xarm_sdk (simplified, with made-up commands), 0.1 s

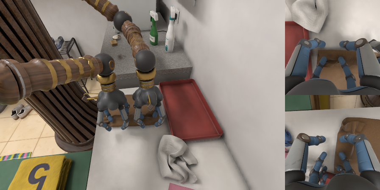R 581 -185 874, 13 -28 -95, 36 91 -22, 73, tips 0 -44 179, 45 0 179, 1 48 181, -44 0 179. L 723 -123 874, 13 -28 -95, -36 -91 22, 69, tips 0 45 179, 45 0 179, 0 -44 179, -45 0 180. Base. Camera 834 -444 1419, -26 62 -74, 94 33 -5
right.set_servo_cartesian([581.1, -184.6, 874.1, -167.0, 12.6, 161.2])
right.set_gripper_position(316)
right.move_thumb(0.0, -44.5, 178.5)
right.move_index(44.7, 0.0, 178.7)
right.move_middle(0.8, 47.7, 180.6)
right.move_ring(-44.5, -0.1, 178.7)
left.set_servo_cartesian([722.9, -122.6, 874.2, 166.9, -12.6, -18.6])
left.set_gripper_position(302)
left.move_thumb(0.0, 44.8, 178.9)
left.move_index(44.8, 0.0, 178.7)
left.move_middle(0.1, -44.2, 178.5)
left.move_ring(-45.0, -0.3, 179.7)
base.move(0.0, 0.0, 0.0)

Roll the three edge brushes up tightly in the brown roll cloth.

right.set_servo_cartesian([583.0, -182.0, 880.9, -167.1, 12.4, 161.2])
right.set_gripper_position(384)
right.move_thumb(0.0, -56.2, 178.6)
right.move_index(55.9, 0.0, 178.7)
right.move_middle(-0.2, 56.2, 178.5)
right.move_ring(-56.2, 0.0, 178.7)
left.set_servo_cartesian([725.0, -118.5, 886.7, 167.1, -12.5, -18.7])
left.set_gripper_position(231)
left.move_thumb(0.0, 34.5, 178.9)
left.move_index(34.7, 0.0, 178.7)
left.move_middle(0.1, -34.6, 178.5)
left.move_ring(-32.8, -0.3, 178.6)
base.move(-0.1, 0.0, 0.0)
